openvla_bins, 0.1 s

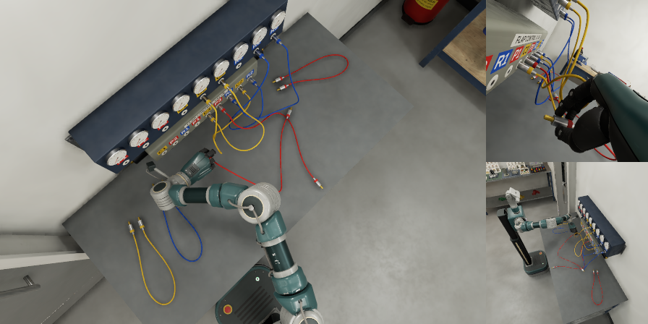R -125 -22 1193, 32 -25 91, 64 -65 -40, 10, tips 14 31 124, 25 54 125, 6 57 125, -10 43 56, -22 42 51. Base. Camera 1322, 0 -22 -97

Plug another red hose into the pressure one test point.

134 121 129 128 128 128 0 128 128 128 128 128 128 128 128 128 128 128 128 128 128 128 128 128 128
